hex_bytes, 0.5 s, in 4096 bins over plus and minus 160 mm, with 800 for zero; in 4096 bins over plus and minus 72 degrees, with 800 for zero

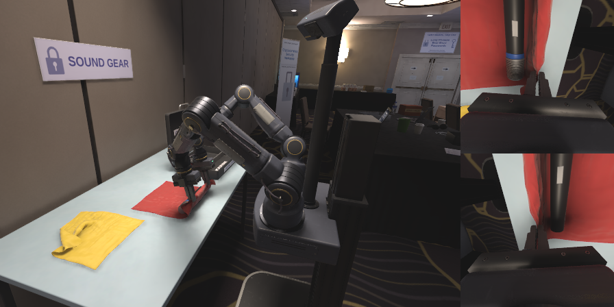R -96 541 1079, 25 96 -8, -92 26 29, 2. L -147 540 917, 25 97 -8, 92 -26 -28, 6. Base. Camera 615, 1 33 94, 100 -4 0

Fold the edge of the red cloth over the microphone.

807AAF7F99B07FF801FDD8055548006427F97FEFFF800800800
